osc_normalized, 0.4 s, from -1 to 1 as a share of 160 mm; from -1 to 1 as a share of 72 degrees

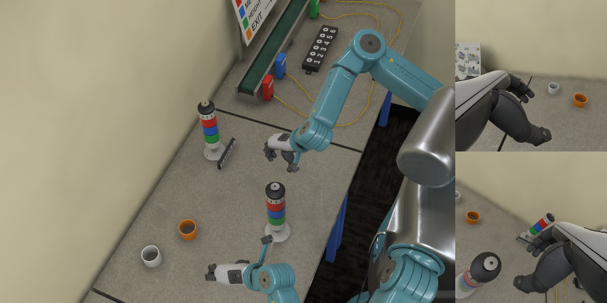R 456 -39 324, 1 0 -100, 95 -30 1, 50, tips 15 14 124, 21 79 125, 4 79 125. L 470 282 256, 33 -47 -82, -81 -58 0, 65, tips 15 -7 124, 21 -87 125, 4 -87 125. Base. Camera 85 775 1554, 34 -51 -79, -89 -44 -10

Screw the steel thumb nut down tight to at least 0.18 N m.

[0.001, -0.211, 0.034, 0.000, -0.002, 0.214, -0.05, 0.000, 0.000, 0.000, 0.000, 0.000, 0.000, 0.000, 0.000, 0.000, 0.000, 0.000, 0.000, 0.000, 0.000, 0.000, -0.36, 0.000, 0.000, 0.000, 0.000, 0.000, 0.000, 0.000, 0.000, 0.000, 0.000, 0.000, 0.000]
